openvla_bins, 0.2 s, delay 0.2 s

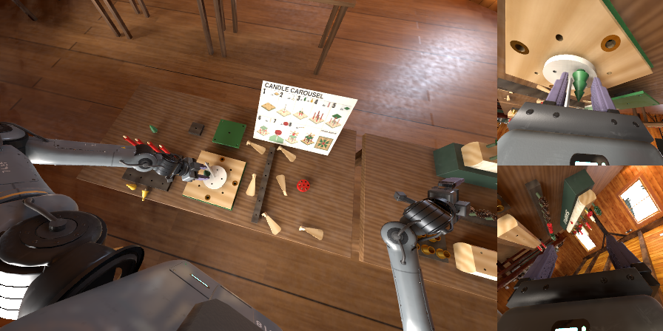R 651 97 521, 89 -19 41, -15 -98 -13, 94. L -210 36 800, 48 19 86, -24 -91 33, 45. Base. Head 30 69. Camera 827, 0 -36 -93

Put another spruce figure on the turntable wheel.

128 128 128 128 128 128 255 122 125 117 128 128 128 121 128 128 128 128 128
